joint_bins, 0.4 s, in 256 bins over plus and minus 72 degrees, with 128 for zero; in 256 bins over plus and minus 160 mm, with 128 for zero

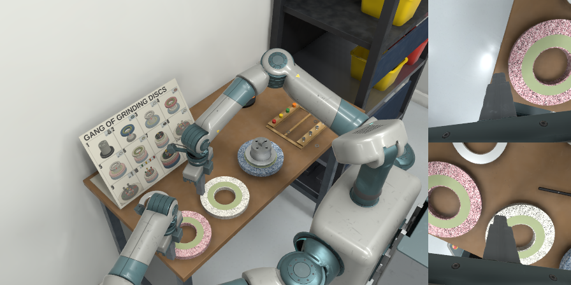R joints 107 6 -107 97 -74 74 -110, 540 67 93, 0 -1 -100, 28 -96 1, 0. L joints 91 60 -93 129 89 -88 89, 468 292 54, 0 0 -100, 34 -94 0, 0. Torso joints 658. Base. Camera -75 694 1275, 45 -51 -73, -77 -64 -2

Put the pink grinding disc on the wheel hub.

124 123 126 123 126 126 125 1 128 128 128 128 128 128 128 0 129 128 128 128
